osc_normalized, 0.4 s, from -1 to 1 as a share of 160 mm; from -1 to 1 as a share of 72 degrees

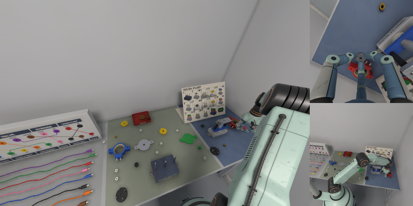R 275 -534 101, 0 0 -100, 99 16 0, 20, tips 0 -20 146, 15 9 146, -14 8 146. Base. Camera 52 183 700, 73 -24 -64, -32 -95 0

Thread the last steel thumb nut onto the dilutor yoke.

[0.173, 0.137, 0.288, 0.004, 0.002, 0.594, 0.94, 0.000, 0.006, 0.000, 0.000, 0.000, 0.000, 0.000, 0.000, 0.000, 0.000, 0.000, 0.000]
